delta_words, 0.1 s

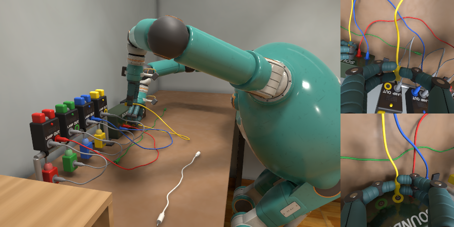R -155 380 1090, -19 94 -30, -23 -34 -91, 3, tips 0 -11 129, 12 7 130, -12 10 131. L -140 243 910, -16 99 0, 4 1 -100, 3, tips 0 11 129, 12 -9 129, -12 -9 131. Base. Camera 414, 0 29 96, 100 0 0

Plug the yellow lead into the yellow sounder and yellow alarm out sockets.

R left 5 away 1 tipaway 0 close 3t500515490i500487492m500486492 L right 0 close 3t500486490i500511493m500515491 B500500500
